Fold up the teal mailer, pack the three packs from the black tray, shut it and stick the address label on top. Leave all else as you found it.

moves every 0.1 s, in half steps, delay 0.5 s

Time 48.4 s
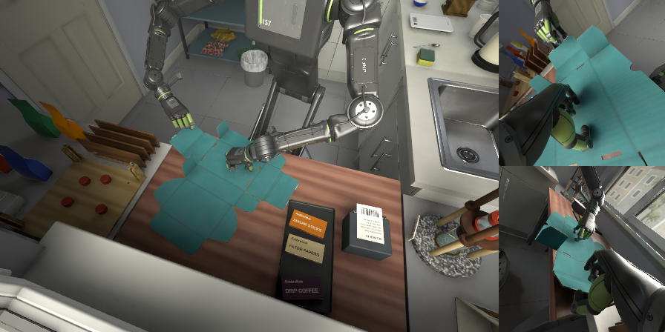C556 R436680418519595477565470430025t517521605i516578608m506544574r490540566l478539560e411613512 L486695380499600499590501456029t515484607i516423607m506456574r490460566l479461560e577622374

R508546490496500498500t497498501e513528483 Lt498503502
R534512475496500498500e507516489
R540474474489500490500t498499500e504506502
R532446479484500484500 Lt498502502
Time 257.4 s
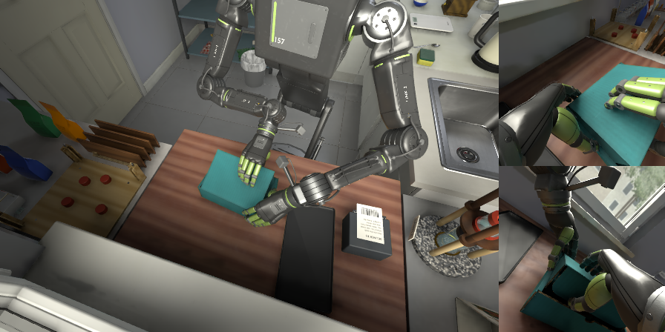C556 R501670352482591463460459418062t515509625i521586625m504586625r487583622l473583609e459647439 L504676332477584550577484562096t515509623i521394624m504394625r488393622l472396602e603630355

Rt500501500i500499500
Rt500500499
hold
Rt500502500
Rt500502500i500499500m500501500
hold
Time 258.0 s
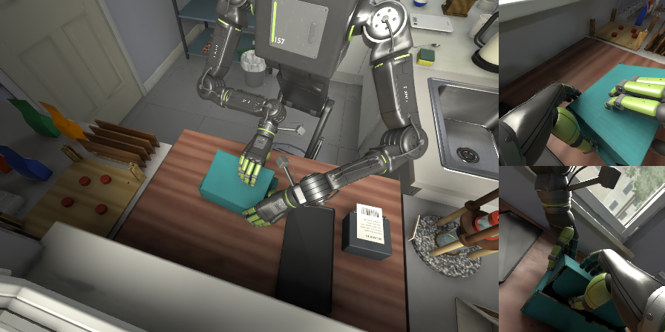C556 R501670352482591463460459418062t515509625i521586625m504586625r487583622l473583609e459647439 L504676332477584550577484562096t515509623i521394624m504394625r488393622l472396602e603630355

Rt500501500
Rt500502500m500499500
Rt500503500
Rt500505500
hold
R499500503500500500500t500504500
Rt500503500
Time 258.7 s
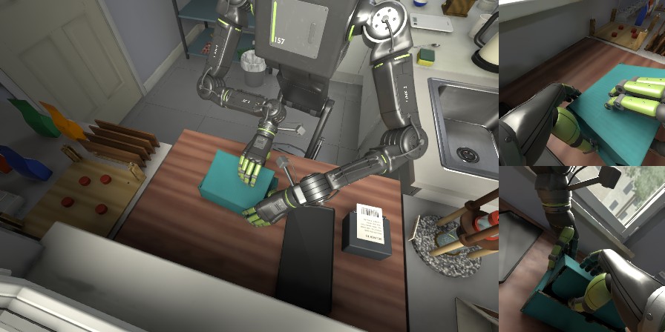C556 R501670352482591463460459418064t515507624i521586625m504587625r487583622l473583609e459647439 L504676332477584550577484562096t515509623i521394624m504394625r488393622l472396602e603630355

Rt500502500i500499500
Rr501500500
hold
Rt500501500
hold
Rr499500500
Rt500503501
Rt500504501
R498500501507500496500t500502500
R497502504520500491500t500500499i500501500m500499500r501500500
R497504504529500486500t500497499i500502500m500502500r501502500l500502500
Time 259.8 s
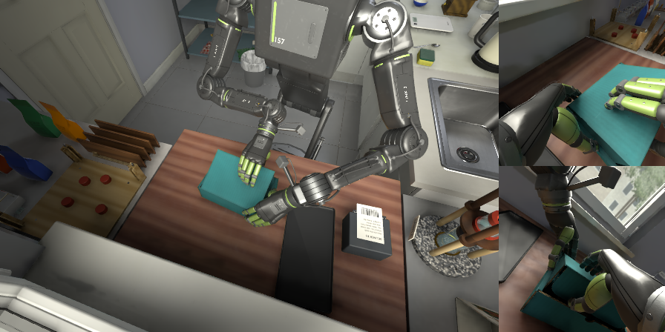C556 R501670352482591463460459418065t515506624i521586625m504587625r487584622l473583609e459647439 L504676332477584550577484562096t515509623i521394624m504394625r488393622l472396602e603630355

R499506503533500484500m500502500l500503500
R499506503533502484500i500502500r500502500
R498508501533502484500i500501500
R497510499533500484500
R497510499533500484500m500501501e504486475
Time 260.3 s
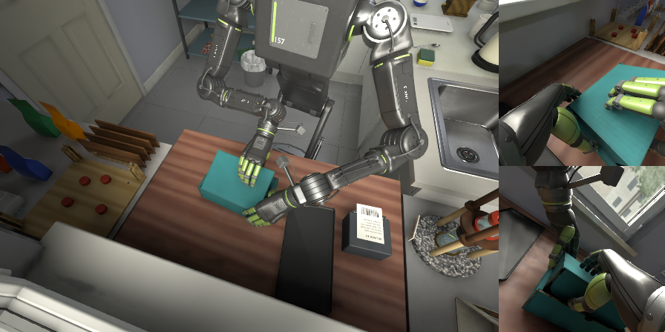C556 R502670353488596475458472414068t515504624i521587625m504588625r488584622l473583609e460646437 L504676332477584550577484562096t515509623i521394624m504394625r488393622l472396602e603630355

R498508501525500487500
hold
Ri500499500
hold
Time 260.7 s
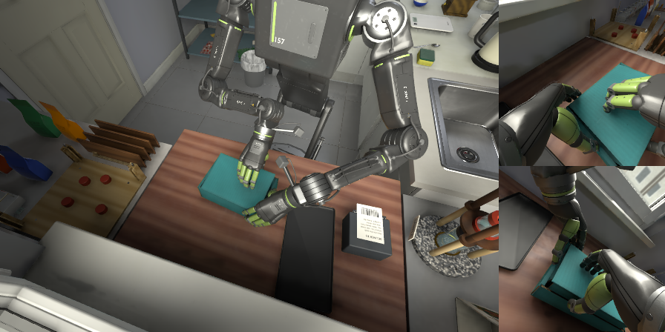C556 R502672354497600495456495410070t515503624i521589625m504588624r488586622l473586609e463645433 L504676332477584550577484562096t516509623i521394624m504394625r488393622l472396602e603630355

hold
hold
Rm499501500
hold
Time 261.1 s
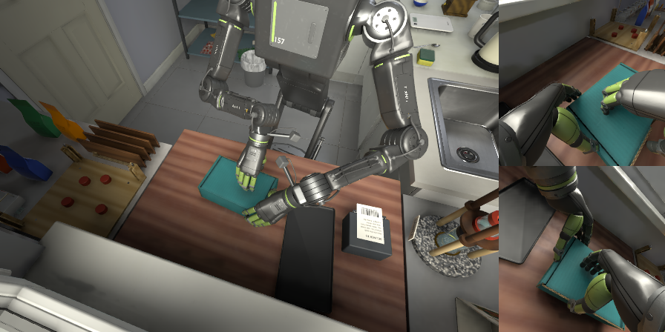C556 R502673354504600509456510411071t515503624i521590625m504589625r488586622l473586609e463643430 L504676332477584550577484562096t515509623i521394624m504394625r488393622l472396602e603630355

Ri500499500m499500501
hold
hold
hold
hold
hold
hold
hold
Rm500500501
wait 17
R497502504t500504501i500498500m500499501r499499500 L500500504t497497501i500501501m500501500r500501500l500501501
R494482506t500512501i500494500m500489500r499495500l500496500 L503482496t499481503i500517502m500512500r500512500l500509505
R489460509502498499500r500495500 L505458488t500482502
R482440508500492500500t500504500i500494500m500495499r500495500l500496500 L518438483492496502500i500505501m500511500r500511500l500509504e527470487
R473438508498484501500t500503500i500495500m500497500r500496500 L536434487486492503500t500493500i500491500m500512500r500512500l500511503
R465456508497476499500i500498500m500499500 L556456501478486505500t500493500m500512500r500512500l500512502
R462476505497468499500t501513499i500495500m500496500 L569482514471484505500t500493500i500496499m500512500r500512500l500510500
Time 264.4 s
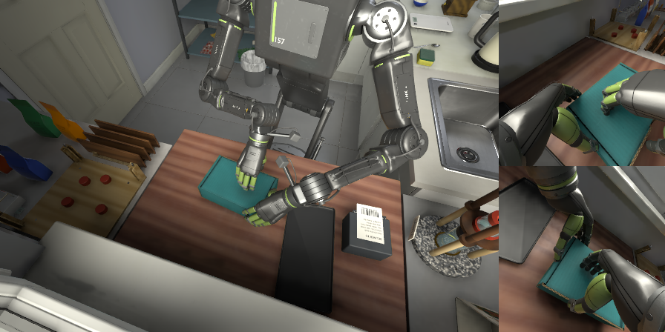C556 R501672354504599509457510411063t515508624i521586625m504586626r487584622l473584609e462643430 L504674332478584550577483562091t514504624i521399625m504398626r488397622l472399604e603629355

R460490502497466499500t500504500i500497500m500499500 L573494521469482506500t500493500i500498500m500512500r500512500l500506499
R460496502497466499500t501511498i500492499m500496499 L573496521471482505500t500497499i500501500m500502499r500495500l499496500
R460498502497466499500t499494500i500501500m500501500 L573498521471482505500t501481496i500511502m500504499r500493500l500492500
R462498501497464499500 L571500520468482504500t500498500i500507500m500504500r500505500l500502499
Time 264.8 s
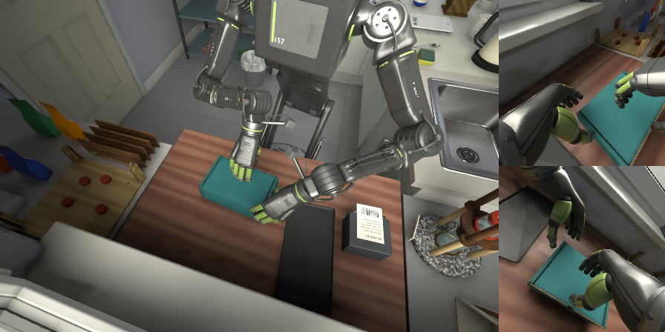C556 R496661355504600509467510406049t515515625i521579625m504579625r487579622l473581609e456639430 L511663329473588540573492568066t515488625i521399626m504414626r488414622l473415611e613623355

R462498501497466499500 L571500520468482504500t500501501i500508499r500508500l500509499
R460498502497466499500 L571500520471482505500i500504498r500505500
R462496502497466499500 L571502520471482505500i500507499r500503500e555474559
R462498502497466499500 L572504520470482503500t500501500i500510500e547468552
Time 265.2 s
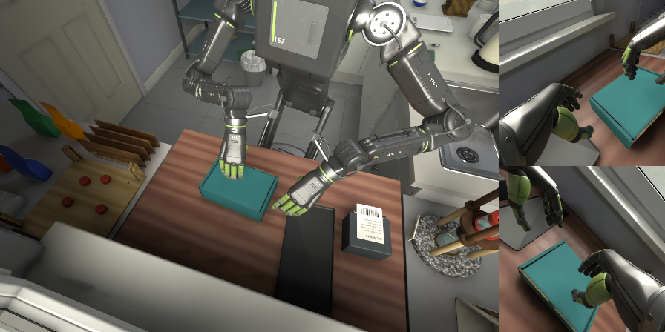C556 R487660355502600508493508401036t516523624i521574625m504576625r487578622l473581609e446636435 L528663331466593514562512577050t515478624i521403627m504422625r488416622l472415610e633618365

R462498501496466500500 L571504520470482503500i500512500e540468549
R460496502496466500500 L570502519470482503500t500497499i500505500e535480559
R460498502497466499500 L571502518468480504500t501482496i500505499m500504499e531498577
R460498502497466499500 L574504519468480504500t500501500i500504500m500499500e525504582
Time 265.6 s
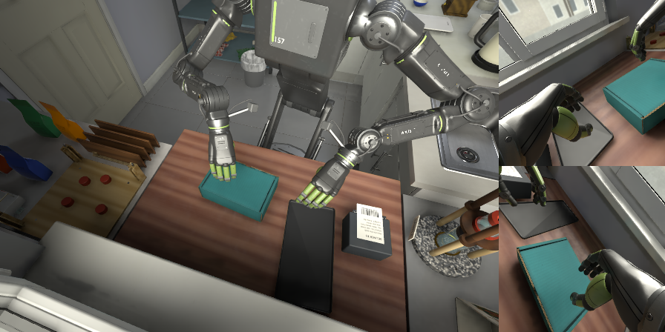C556 R479659355501600506519506402047t515516624i521578625m504578625r487578622l473581609e438632440 L543663334462592487550532580044t515479625i521413625m504427625r488424622l472424609e647613378

R462498501497466499500 L576506518468478504500i500504500m500499500e520506582
R460496502497466499500 L575506516468478504500e512512585
R460498502497466499500 L575506516468480504500e507512583
R460498502496464502500 L573506517468480504500e503510571
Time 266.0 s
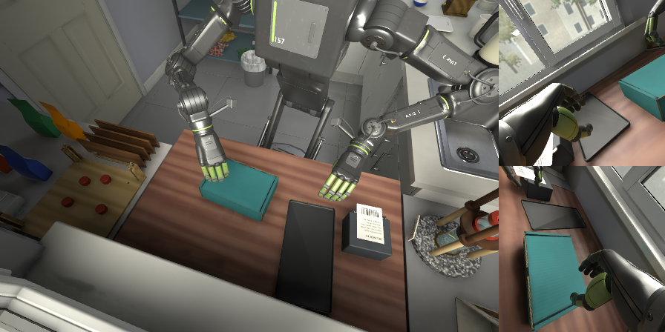C556 R470659355500600504544504410047t515516624i521578625m504578625r487578622l473581609e433628443 L558663337462584461538552576033t515474624i521423625m504428625r488426622l472424609e655608391

R462498501496464502500 L570506516468480504500
R463498500497468499500 L569504517470480503500
R478498501497480499500 L562504516472482504500
L553502514475486505500
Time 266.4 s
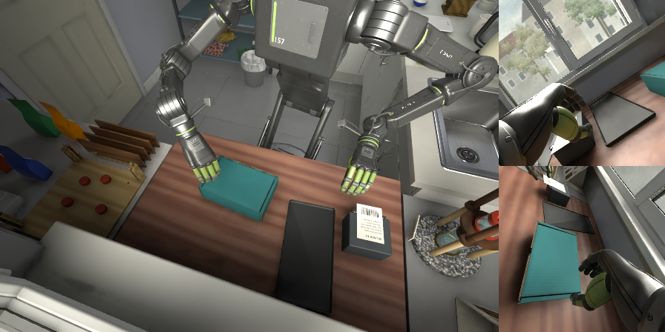C556 R461659354500600502568501427047t515516624i521578625m504578625r487578622l473581609e430624442 L577664340468568434524573564037t515479624i521427625m504427625r488426622l472424609e659609409

L532500508483492502500
L511500503
hold
hold
